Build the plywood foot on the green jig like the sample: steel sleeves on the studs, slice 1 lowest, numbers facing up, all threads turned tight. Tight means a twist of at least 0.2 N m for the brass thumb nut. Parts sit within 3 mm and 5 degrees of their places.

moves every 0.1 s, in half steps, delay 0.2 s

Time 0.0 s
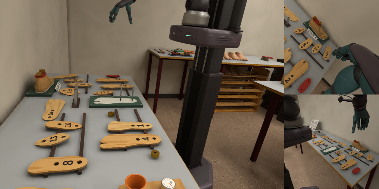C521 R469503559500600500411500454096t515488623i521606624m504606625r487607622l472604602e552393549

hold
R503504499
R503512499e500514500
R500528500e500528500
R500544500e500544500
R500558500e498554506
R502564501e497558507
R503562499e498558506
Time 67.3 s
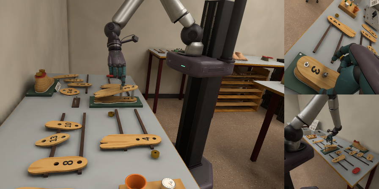C521 R481564466515599507524503403047t515504624i515590624m506543574r491540566l478539559e506447528

hold
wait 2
Rt500498500i501502501m500500504
Rt500493501i503507502m499505523
Rt500488500i506513501m498528544
Rt500487499i506512500m497552544
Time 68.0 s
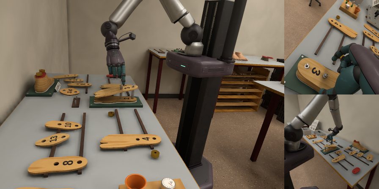C521 R481564466518598508525504403049t515503624i516591624m506543577r491540566l478539559e505447527

Rt500491499i505508499m500556527
Rt500495499i503503499m503539507
hold
hold
R506512502t500505501i500493501m500493500
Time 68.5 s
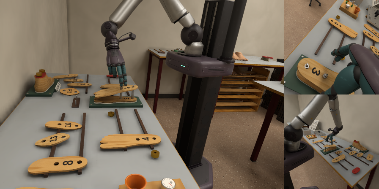C521 R481564466518598508525504403096t515488623i523605624m505603625r491540566l478539559e505447527

R507526505499500497500t500516501i500485501m500487500
R510542506i500485501m500487500
R509548505499500497500t500504500i500499500m500499500
R509546504t500508500i500497500m500495500r499500499l501501499
R509536504i500496500m500495500r499500500l501500500
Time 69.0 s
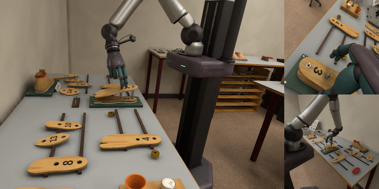C521 R482568466519598508525503403074t515502624i523591626m506593625r491540566l478539559e502451528

R507522503t500506500i500496500m500495500
Rt500505500i500496500m500495500l500500501
Rt500504500i500496500m500495500
Rt500504500m500495500
Rt500504500i500496500m500495500
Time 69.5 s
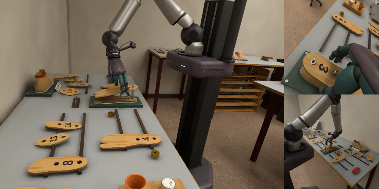C521 R484574467520598508525503403064t515509624i523588626m506588625r490540566l479539560e499454528

Rt500504500i500496500m500495500
Ri500496500m500495500
Rt500504500i500495500m501500500
R501500503497502503500t500499500i500499500m500501500
R503500503492504510500t500506500i500498500m500497500r500500499l500500499
R505500504490504520500t501513498i500495499m500493499r500500497l500500497
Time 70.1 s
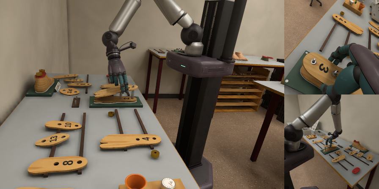C521 R484574467519598508525503403053t515513625i524582626m506582625r490540566l479539560e499454528

R507502505489502528500t501518497i499492499m500491498l501500497
R507506505491502529500r500500497
R507512503493500523500t501517497i499490499m500489498r500500497l501501498
R504522501496500516500l501501498
R504534501r500500497l500500498
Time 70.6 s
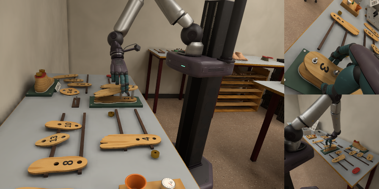C521 R484575467505600501523500403051t515515624i523581625m506581625r490540563l479539557e501453535

R502544501m499490498r500500497l500500498
R502546501
R502538501t500509499i500496500m500495499r500500499
R502524501t500501500i500500501m501500500r500500502l500500501
Rt500498500i500502500m501502500r500500502
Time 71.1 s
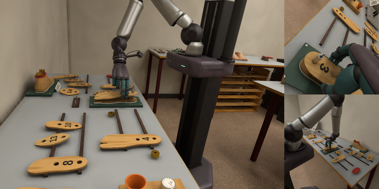C521 R484582467501600500523500403051t515515624i523581625m506581625r490540559l478540554e497459537

Rt500496500i500504500m500504500
Rt500490500i500509499m500509500r500500502l501500502
Rt500490500i500508500l501499502
Rt500493500i500505500m500505500r500501503l501499503
Rt500498500i500501500r500500502
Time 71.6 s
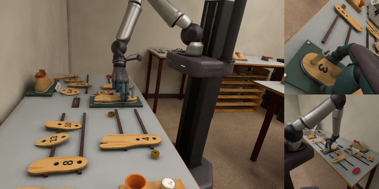C521 R484585467500600500523500403065t515508624i524588625m507588625r490540562l478540556e496460538

Rr500500502l500500502
Rr500500502l500500502
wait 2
R502466501
R503432499
R504392491e569414482
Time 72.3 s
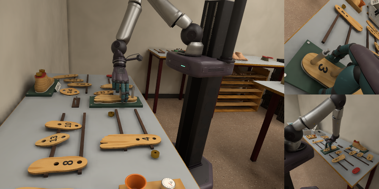C521 R484585467501600500523500403072t515504624i524590625m507590625r490540566l479539559e496460537

R509372476e584404471
R518386436
R532416396
R540452363
R542476347
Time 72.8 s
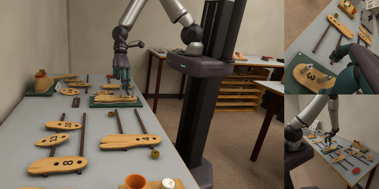C521 R485564461500600500523500403072t515504624i524590625m507590625r490540566l479539559e509444531

R545490341
R547496340
R548498338
R548502338
R546514342e508530370
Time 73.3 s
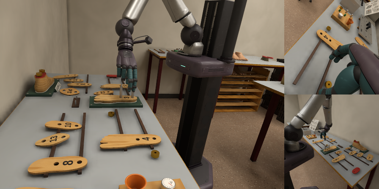C521 R493560431501600501523500403072t515504624i524590625m507590625r490540566l479539559e508445510

R544534348
R539558361
R536578379
R528584406
R520578433
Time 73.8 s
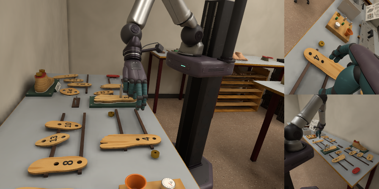C521 R502566400501600501523500403072t515504624i524590625m507590625r490540566l479539559e509454484

R511554461
hold
hold
hold
hold
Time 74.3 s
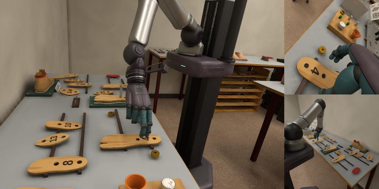C521 R505579388501600500523500403072t515504624i524590625m507590625r490540566l479539559e507464475

hold
R501498503
hold
R500496504
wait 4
R501512503
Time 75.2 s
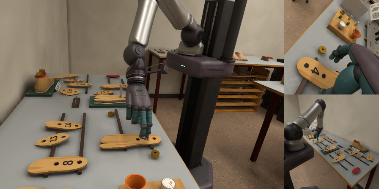C521 R505578389500600500523500403072t515504624i524590625m507590625r490540566l479539559e507464475

R501526503
R502542501
R500548500502500501500t500505500i500494500m499495500
R500544500
R501536503t500505500i500494500m500495500
R501522503t500505500i500495500m500495500
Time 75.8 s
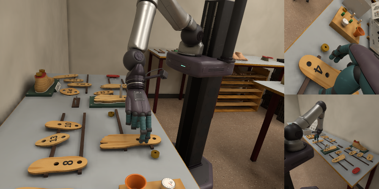C521 R505585388500600501523501403067t515506624i524587625m506588625r490540566l479539559e505469473

Rt500505500i500495500m500495500
Ri500495500m500495500
R501500503t500504500i500495500m500495500
Rt500501500i500499500m500499500
Rt500507500i500498500m500498500r500500499l500500499
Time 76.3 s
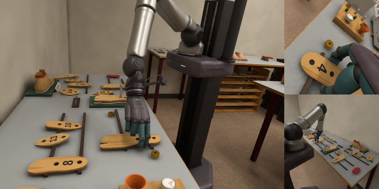C521 R505589388500600501523501403054t515511624i524580625m506580626r490540566l479539559e504471473

Rt501515499i499495500m500495499r500500497l501500497
Rt501519498i499492499m500492498
R500484504r500500497
R498460510t501518497i500490499m500491498r500500497l501500497
R494430528
R487404551504502501500r500500497
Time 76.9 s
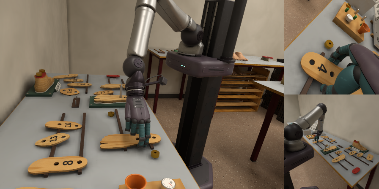C521 R505587389500600501523501403052t515513624i524580625m506580625r490540562l479539556e504470473

R482392574506502502500r500500497l500500498
R477388592509502504500e554396566
R473396608512500502500e555402573
R470410621514500503500r500501498l500501499e555412575
R466434633514502501500e543428577
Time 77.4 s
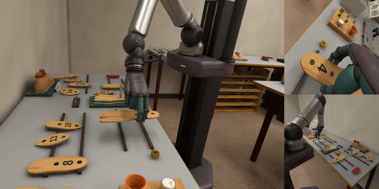C521 R501567402498600505522505403052t515513624i524580625m507580625r490540558l479539553e511451485

R464458643514502501500e532444577
R462480648514502501500r499501499l500501499e523456573
R462490653514500503500e520466570
R462496653514500503500
R462498653514502503500t502518498r500502499l500501499
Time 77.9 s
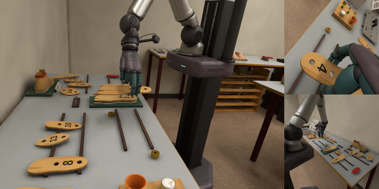C521 R494559430497599514521514403052t515513624i524580625m507580625r490541557l478541551e518440501

R463502649512502502500
R466508643510502502500
R470520621508500501500
R478536590506500500500
R486540557
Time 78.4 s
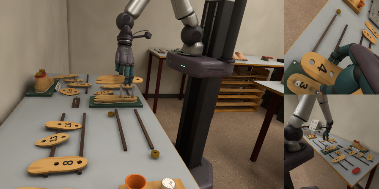C521 R486560459495598521520522404052t516513624i524580625m507580625r490543556l478542551e520436514

R495528530
hold
hold
hold
hold
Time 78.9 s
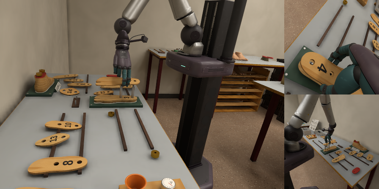C521 R484565467495597523520524405052t516513624i524580625m507580625r490543556l478542551e517438516

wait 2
R497504497501500503500
R494512493502498505500
R494520493
R497524497
R500522500499500502500
R501518503
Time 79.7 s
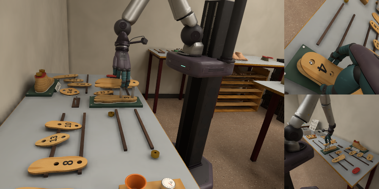C521 R483568466493597524520525405052t516513624i524580625m507580625r490543556l478542551e515439514

R501512503
R501508503
R500506504
hold
R500502506496500500500
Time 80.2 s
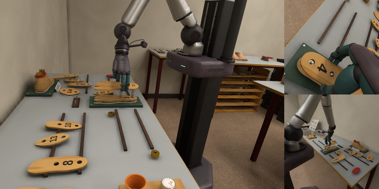C521 R483571466493597524520525405052t516513624i524580625m507580625r490543556l478542551e513441515

R500500506492500499500
R501500509483500495500
R500502511474500494500
R500506511469500492500e465534585
R499508508469500492500
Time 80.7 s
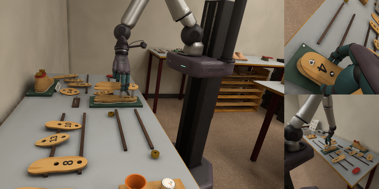C521 R483571466494598517520517404052t516513624i524580625m507580625r490543556l478542551e510443521

R500506506476500495500
hold
hold
hold
hold
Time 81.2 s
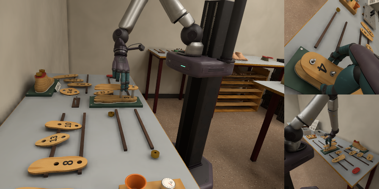C521 R483572466498600502521503402052t516513624i524580625m507580625r490543556l478542551e506448532

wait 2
R501516503
R501532503498500499500
R501548503
R499552502496502499500
R499546502
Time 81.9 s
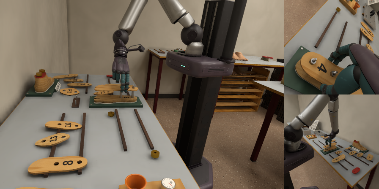C521 R483576467498600501521502402052t516513624i524580625m507580625r490543556l478542551e502451534

R501538503t501513499i499492499m499493499
R502524501t500504500i500497500m500498500
R502512501500500500500t500499500i500501500m500501500
Rt500497500i500503500m500503500
Rt500495500i500505500m500505500
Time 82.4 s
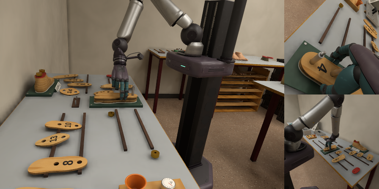C521 R483583466499600500520500402053t516512625i524580626m506581626r490543556l478542551e497458536

R502500501t500494500i500506500m500506500r500498504l500499504
Rt500496500i500504500m500503500l500499503
Rr500498507l501498506
Rr500500504l500499502
Rr500500504l500500502
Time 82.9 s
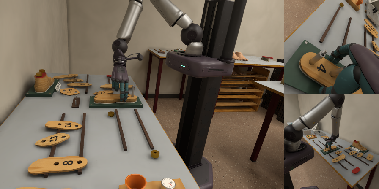C521 R483584467499600500520501402066t516506625i524587626m507587626r490541559l478541554e497458536

Rr500500502l500500502
Rt499501500r500500502
Rr500500502
Rl501500502
Rr500499501
hold
Rl500499501
hold
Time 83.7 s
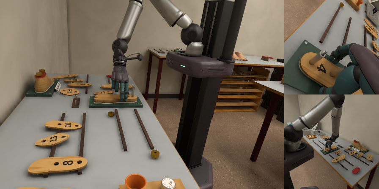C521 R483584467499600500520501402065t515507625i524587626m507587626r490540566l479539560e497458535

hold
R503468499t500497500i499503500m500503500
R502434501
R500396511
R497378529i500501500
R493392568e594420517
R488420609501498498500e581442534
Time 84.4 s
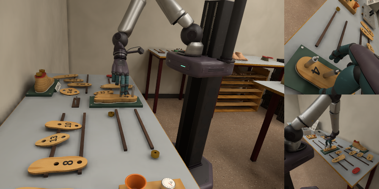C521 R483571468499600500520500402070t515504625i523590626m507590626r490540566l479539560e506448535

R484456640e560468549
R480484655499498497500e540488558
R481512660499498497500
R482536656
R485562642501496498500
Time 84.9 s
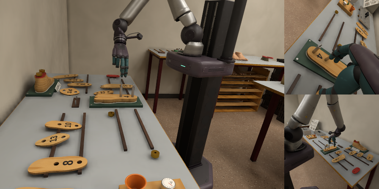C521 R479561493499600500521500402071t515504625i523590626m507590626r490540566l479539560e519441545

R486580623
R491584595
R492576570
R497552542
hold
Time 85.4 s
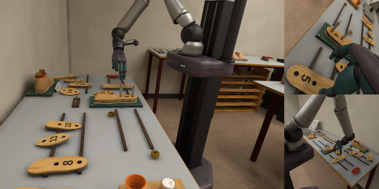C521 R476575517500600499523499403071t515504625i523590626m507590626r490540566l479539560e513451557

R502510507
hold
hold
hold
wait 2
R503498499
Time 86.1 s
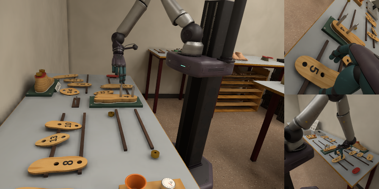C521 R476579519500600500523500403071t515504625i523590626m507590626r490540566l479539560e511454559

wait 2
R503512499
R503526497
R503540497
R503546499502500501500t500504500i500496500m500495500
R503544499
R502536501t500504500i500496500m500495500
